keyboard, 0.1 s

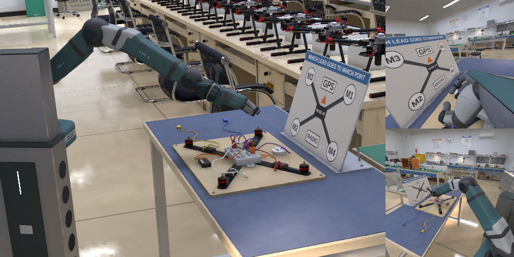R 170 585 1991, 67 65 37, 50 -3 -87, 12, tips 17 27 106, 18 66 108, 6 44 74. Base. Camera 705, -2 30 95, 100 6 0

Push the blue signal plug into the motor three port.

> d1 w1 x1 B -18 0 3.4
